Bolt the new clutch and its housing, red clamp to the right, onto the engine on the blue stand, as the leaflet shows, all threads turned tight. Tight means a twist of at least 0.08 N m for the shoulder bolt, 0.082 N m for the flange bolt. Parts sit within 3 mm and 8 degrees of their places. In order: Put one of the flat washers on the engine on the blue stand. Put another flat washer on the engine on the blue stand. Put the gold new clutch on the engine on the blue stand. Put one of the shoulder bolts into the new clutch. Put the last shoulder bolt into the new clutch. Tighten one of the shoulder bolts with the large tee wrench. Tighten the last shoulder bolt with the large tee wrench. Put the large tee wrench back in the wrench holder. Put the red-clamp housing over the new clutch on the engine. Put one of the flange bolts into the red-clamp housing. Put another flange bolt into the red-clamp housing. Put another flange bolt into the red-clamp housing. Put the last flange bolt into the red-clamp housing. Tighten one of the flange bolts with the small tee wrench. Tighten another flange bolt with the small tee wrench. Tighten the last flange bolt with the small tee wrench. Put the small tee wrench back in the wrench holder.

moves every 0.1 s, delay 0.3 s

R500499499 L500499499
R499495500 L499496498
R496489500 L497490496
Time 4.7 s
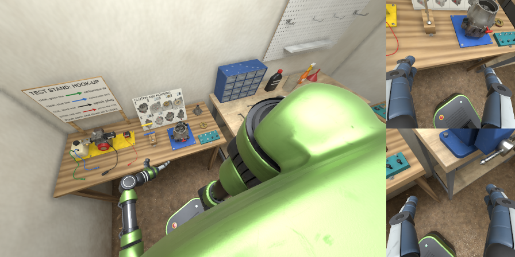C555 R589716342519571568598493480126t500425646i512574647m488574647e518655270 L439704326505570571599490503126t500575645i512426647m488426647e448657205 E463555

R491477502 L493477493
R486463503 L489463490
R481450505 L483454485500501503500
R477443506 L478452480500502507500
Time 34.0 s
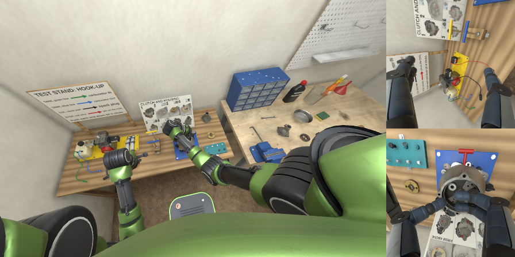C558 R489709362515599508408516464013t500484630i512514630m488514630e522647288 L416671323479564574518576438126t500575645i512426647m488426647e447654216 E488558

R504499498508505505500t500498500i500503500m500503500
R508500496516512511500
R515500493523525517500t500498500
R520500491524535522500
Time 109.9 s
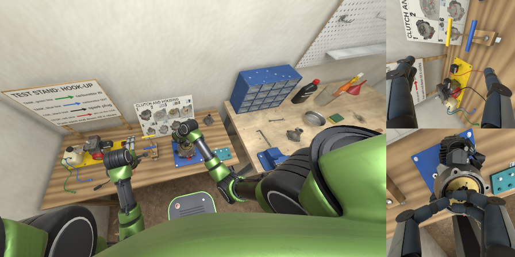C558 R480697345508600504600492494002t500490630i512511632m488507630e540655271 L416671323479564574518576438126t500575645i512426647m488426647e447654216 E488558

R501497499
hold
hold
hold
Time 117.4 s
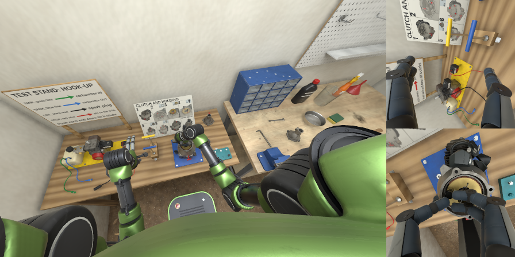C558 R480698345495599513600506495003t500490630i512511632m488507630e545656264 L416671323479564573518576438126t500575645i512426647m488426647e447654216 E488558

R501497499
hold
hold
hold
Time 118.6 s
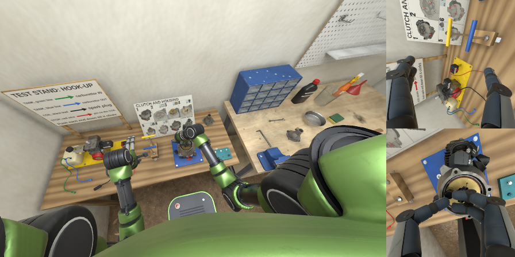C558 R480697345495599513600506495003t500490630i512511632m488507630e546656264 L416671323479564573518576438126t500575645i512426647m488426647e447654216 E488558

R500501499
hold
hold
R501500499
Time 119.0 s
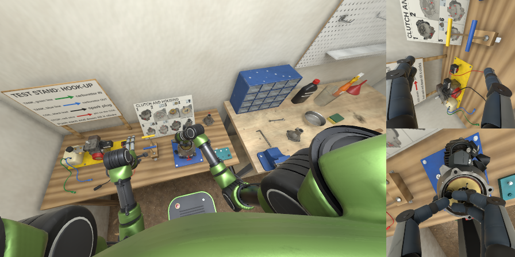C558 R480698345495599513600506495003t500490630i512511632m488507630e546656264 L416671323479564574518576438126t500575645i512426647m488426647e447654216 E488558

R501498499
R501496499
R501493499
R500491499500500501500
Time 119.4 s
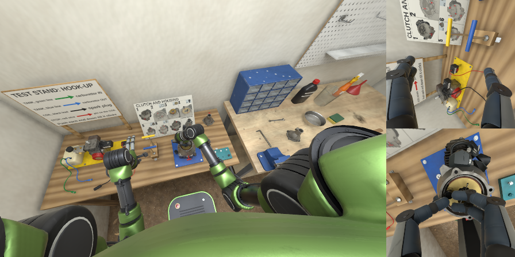C558 R480698345495599513600506495003t500489631i512511631m488507630e546656264 L416671323479564573518576438126t500575645i512426647m488426647e447654216 E488558

R500490499
R500491499t500504497i500496499
R501493499
hold
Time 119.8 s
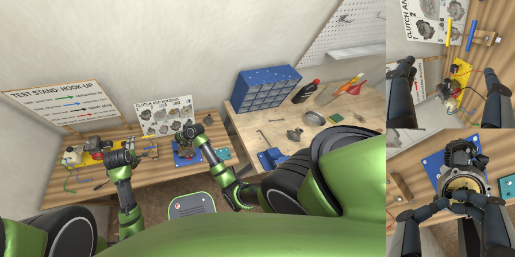C558 R480696345495599513600506495003t500489631i512511632m488507630e546656264 L416671323479564573518576438126t500575645i512426647m488426647e447654216 E488558

hold
hold
R500499500499500499500
R500500501498500498500
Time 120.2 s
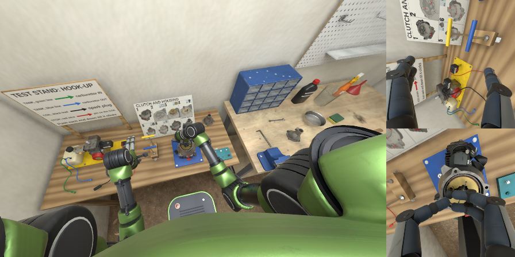C558 R480694345494599513600506495002t500490629i512511633m488507630e545656264 L416671323479564573518576438126t500575645i512426647m488426647e447654216 E488558

R499501502495500497500
R499502502493500496500t500502499i500495497
R499502503491501495500
R500502503492501494500
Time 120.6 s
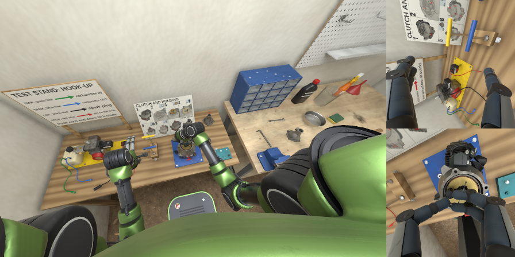C558 R480694345495599512600505495002t500490629i512512633m488507630e545656265 L416671323479564574518576438126t500575645i512426647m488426647e447654216 E488558

R500502502494501496500
R501501500497500498500
R501501499
R501501499
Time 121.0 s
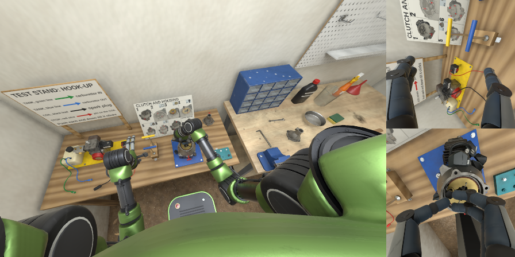C558 R480695346501600503600500494002t500490629i512511633m488507630e541655271 L416671323479564573518576438126t500575645i512426647m488426647e447654216 E488558

R500502499
hold
hold
hold
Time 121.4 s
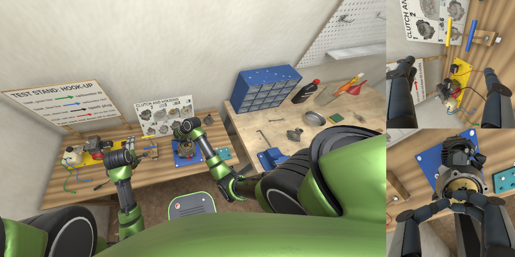C558 R480696346502600500600498494002t500490629i512511633m488507630e541654272 L416671323479564574518576438126t500575645i512426647m488426647e447654216 E488558

hold
R501499498
Rt500502499i500494496
R501500497
R500500496
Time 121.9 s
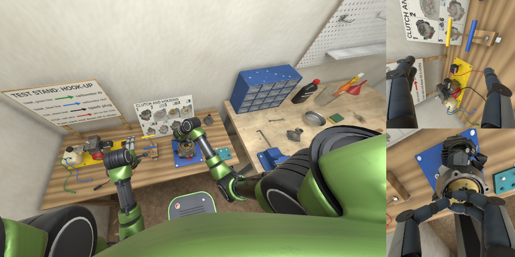C558 R480696346502600500600498494002t500490629i512511633m488507630e541654272 L416671323479564573518576438126t500575645i512426647m488426647e447654216 E488558

R500500496
R500499496
R501498497
R501495498
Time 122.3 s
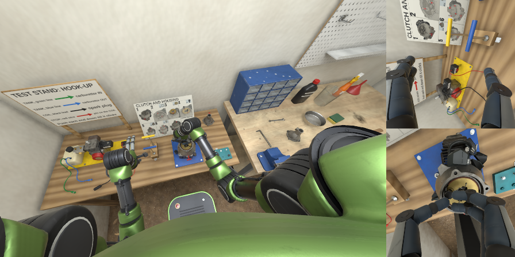C558 R480696346502600500600498494003t500489630i512511632m488507630e541654272 L416671323479564573518576438126t500575645i512426647m488426647e447654216 E488558

R501494499
R500493500
R500494500
hold
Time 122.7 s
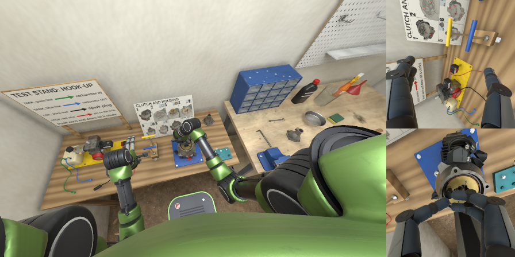C558 R480696345502600500600498494003t500489630i512511632m488507630e541655271 L416671323479564573518576438126t500575645i512426647m488426647e447654216 E488558

hold
hold
R501500499501500501500
R501500499503500502500
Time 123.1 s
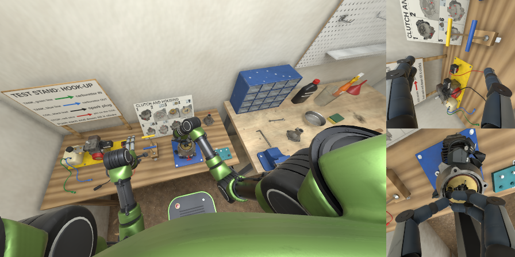C558 R480694345502600500600498494003t500489630i512511632m488507630e541654272 L416671323479564573518576438126t500575645i512426647m488426647e447654216 E488558

R502500499504500503500
R502500499505500504500
hold
hold
hold
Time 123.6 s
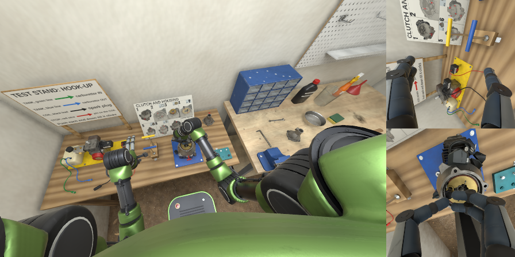C558 R480694345500600503600500494003t500489630i512511632m488507630e542655270 L416671323479564573518576438126t500575645i512426647m488426647e447654216 E488558

hold
R500501499
hold
R501502498
R501503499
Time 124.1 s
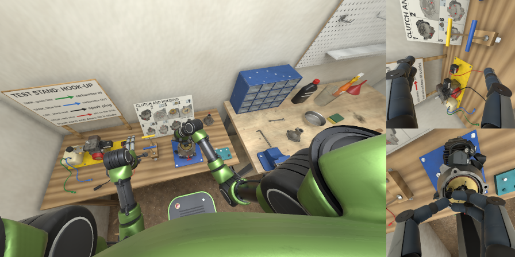C558 R480694345498600505600502494003t500489630i512511632m488507630e543655269 L416671323479564573518576438126t500575645i512426647m488426647e447654216 E488558

R501504499
R500503499
R500502499
R500501499
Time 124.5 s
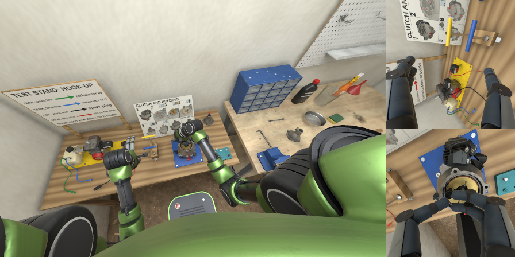C558 R480695345498600505600502494003t500489630i512511632m488507630e543655268 L416671323479564574518576438126t500575645i512426647m488426647e447654216 E488558

hold
hold
hold
R501500499502500502500
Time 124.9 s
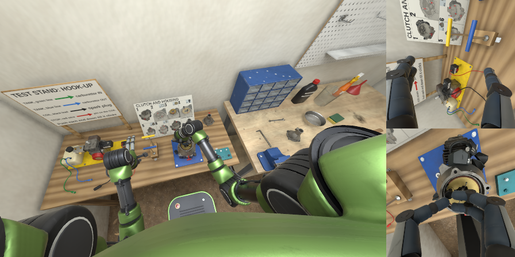C558 R480696345498600505600502494003t500489630i512511632m488507630e543655268 L416671323479564573518576438126t500575645i512426647m488426647e447654216 E488558

R501499499503500503500
hold
hold
hold
R500500499
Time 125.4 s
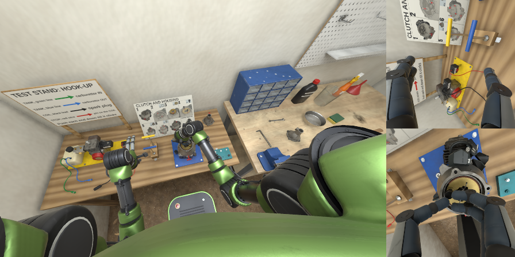C558 R480696345496600507600504494003t500489630i512511632m488507630e544655267 L416671323479564573518576438126t500575645i512426647m488426647e447654216 E488558

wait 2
R502501499500500502500
R502502499500500503500
R502503499500500503500
R502503499
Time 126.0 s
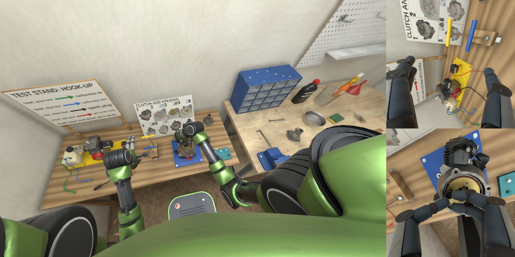C558 R480696345495600508600505494003t500489630i512511632m488507630e544655266 L416671323479564573518576438126t500575645i512426647m488426647e447654216 E488558

R501503499
R501503499
R500502499
hold
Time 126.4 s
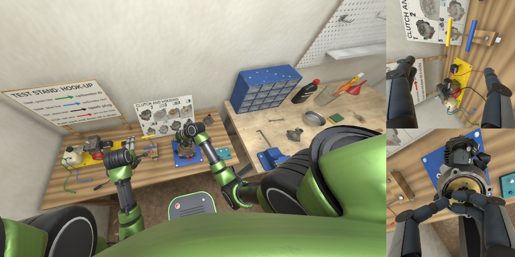C558 R480697345493599508600508494003t500489630i512511632m488507630e545656266 L416671323479564574518576438126t500575645i512426647m488426647e447654216 E488558

R500501499
Ri500496498
hold
hold
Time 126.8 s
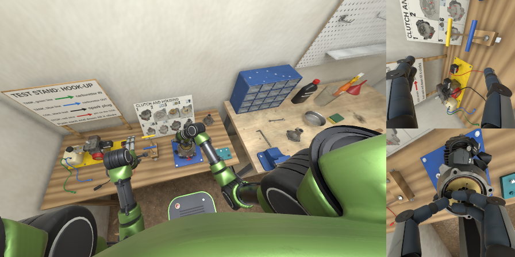C558 R480698345492599508600508494003t500489630i512510631m488507630e545656266 L416671323479564574518576438126t500575645i512426647m488426647e447654216 E488558

R501501499
hold
R501502499
hold
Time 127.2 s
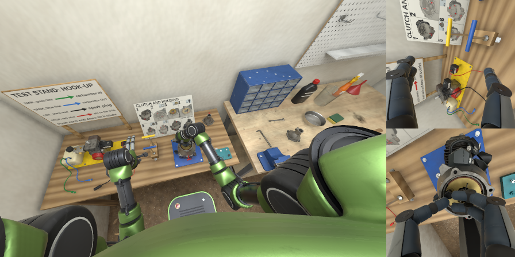C558 R480698345492599508600508494003t500489630i512510631m488507630e545656266 L416671323479564573518576438126t500575645i512426647m488426647e447654216 E488558

hold
R501500500
R501498500
R501496500
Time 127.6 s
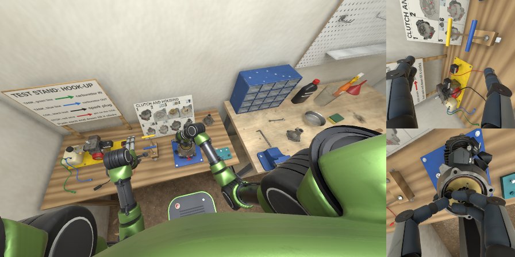C558 R480698345492599508600508494003t500489630i512510631m488507630e545656266 L416671323479564574518576438126t500575645i512426647m488426647e447654216 E488558

R501495500
hold
hold
hold
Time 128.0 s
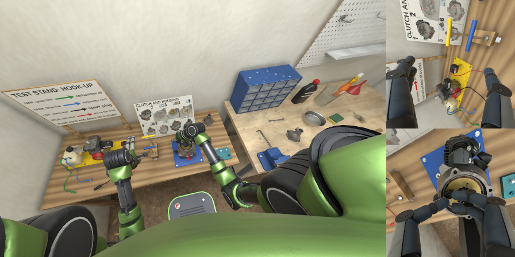C558 R480698345493599508600508494003t500489630i512510631m488507630e545655266 L416671323479564573518576438126t500575645i512426647m488426647e447654216 E488558

hold
hold
R500499498501500501500
R499499498502500501500
R499500498
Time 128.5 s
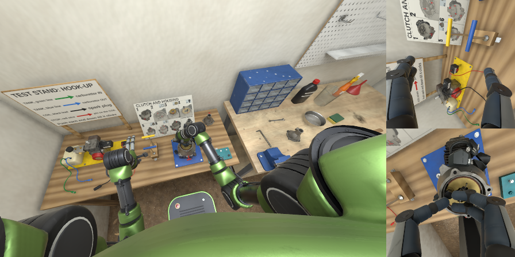C558 R480697345492599508600508494003t500489630i512510631m488507630e545655266 L416671323479564573518576438126t500575645i512426647m488426647e447654216 E488558

R500501499
R500502499
R501503499t500504498i500496499
hold
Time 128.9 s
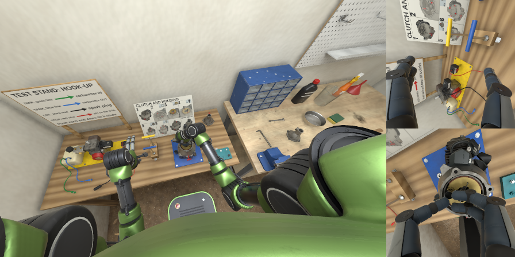C558 R480697345492599509599509494003t500489630i512510631m488507630e545656265 L416671323479564573518576438126t500575645i512426647m488426647e447654216 E488558

R501501499
R500501499
hold
hold
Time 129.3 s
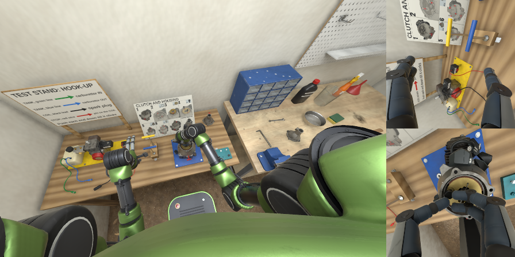C558 R480698345492599509599509494003t500490630i512511632m488507630e545656265 L416671323479564573518576438126t500575645i512426647m488426647e447654216 E488558

hold
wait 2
R501502499
hold
hold
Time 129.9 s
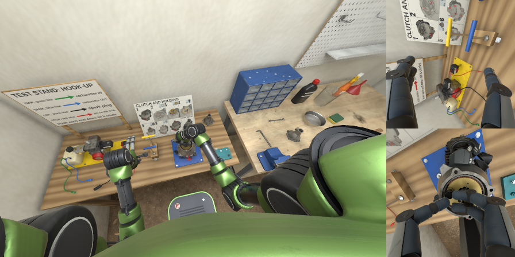C558 R480698345492599510599509494003t500490630i512511632m488507630e545656265 L416671323479564573518576438126t500575645i512426647m488426647e447654216 E488558

hold
R500500499
R500498499
R500497499
R500495499
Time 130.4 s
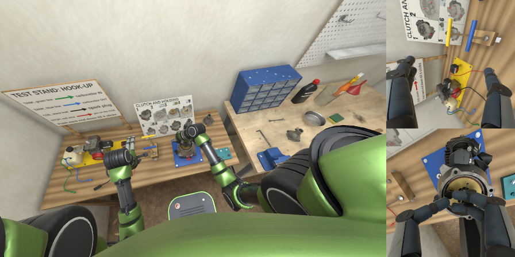C558 R480698345492599510599509494003t500490630i512511632m488507630e545656265 L416671323479564574518576438126t500575645i512426647m488426647e447654216 E488558

hold
hold
hold
hold
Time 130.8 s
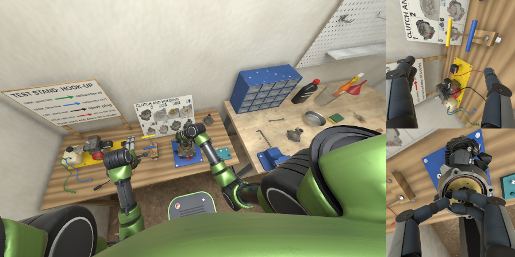C558 R480697345492599509599509494002t500490630i512511632m488507630e545656265 L416671323479564573518576438126t500575645i512426647m488426647e447654216 E488558

R500500499501500499500
R500500499502501499500
R500501499502501499500
R501502499
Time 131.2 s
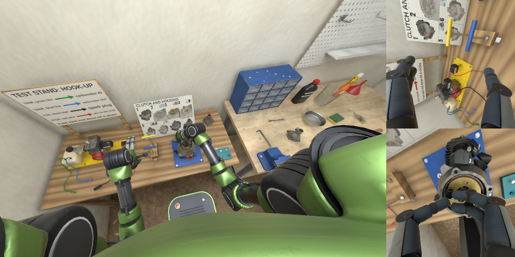C558 R480697345492599510599509494003t500490630i512511632m488507630e545656265 L416671323479564574518576438126t500575645i512426647m488426647e447654216 E488558

R501502499
R501503499
hold
R500502499
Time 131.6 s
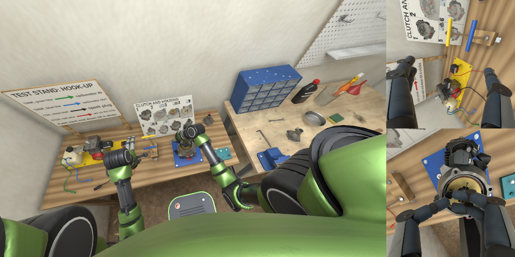C558 R480697345493599511599508494002t500490630i512511632m488507630e546656264 L416671323479564573518576438126t500575645i512426647m488426647e447654216 E488558

Rt500502499i500494497
hold
hold
R500500499
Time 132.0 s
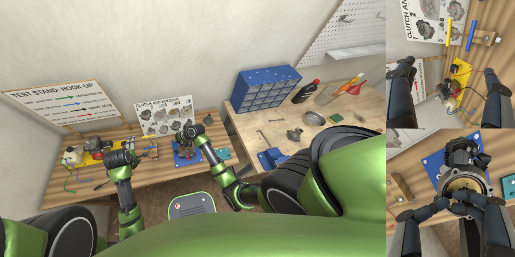C558 R480698345493599512599508494002t500490630i512511632m488507630e546656264 L416671323479564574518576438126t500575645i512426647m488426647e447654216 E488558

R500499499
R501496499
R501493499
R501491499
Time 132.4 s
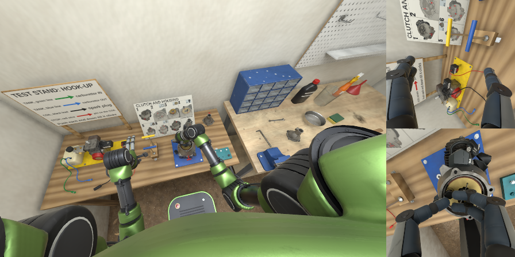C558 R480698345493599512599508494003t500490630i512511632m488507630e546656264 L416671323479564573518576438126t500575645i512426647m488426647e447654216 E488558

R501490499
R501491500
R500493500
hold
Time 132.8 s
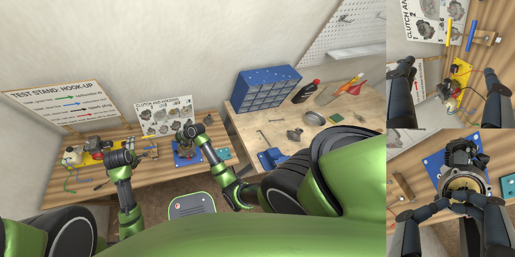C558 R480695345493599511599508494003t500489630i512511632m488507630e546656264 L416671323479564573518576438126t500575645i512426647m488426647e447654216 E488558

R500498499
hold
hold
R501500500499500499500
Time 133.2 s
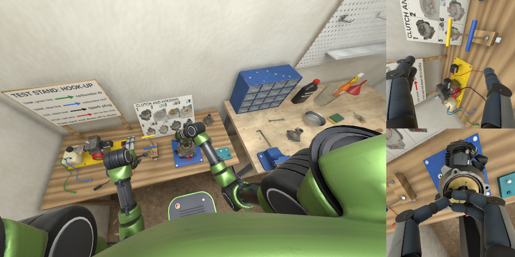C558 R480694345493599511599508494003t500489630i512511632m488507630e545656265 L416671323479564573518576438126t500575645i512426647m488426647e447654216 E488558

R501500501497500499500
R500501502493499499500
R500502502491499499500
R500502502492499499500
R500502501495499499500
hold
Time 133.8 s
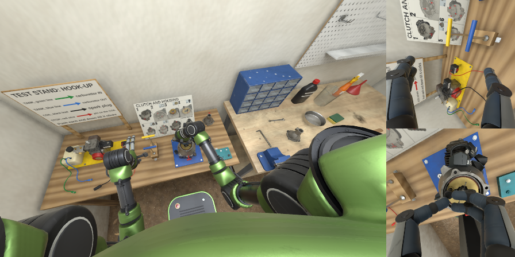C558 R480694345494599508600507494003t500489630i512511632m488507630e544655267 L416671323479564574518576438126t500575645i512426647m488426647e447654216 E488558

R501502499
R501502499
R501502499
hold
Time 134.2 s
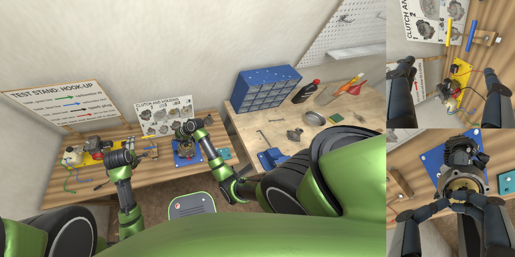C558 R480695346495600501600505494003t500489630i512511632m488507630e542655270 L416671323479564573518576438126t500575645i512426647m488426647e447654216 E488558

hold
hold
hold
R500499498
